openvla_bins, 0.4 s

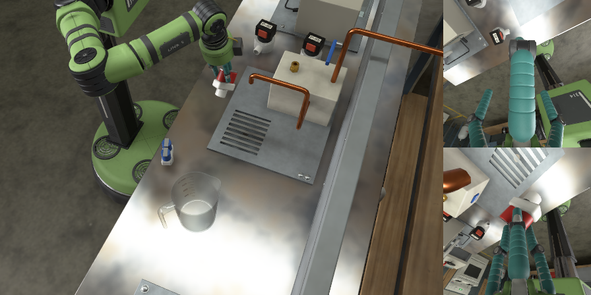R 8 -206 1145, 16 38 91, -57 79 -23, 31. L 80 -524 1132, -1 53 85, -37 79 -50, 102. Camera 1958, 1 -53 -85

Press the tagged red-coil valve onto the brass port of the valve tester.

170 102 126 161 173 134 0 128 128 128 128 128 128 255
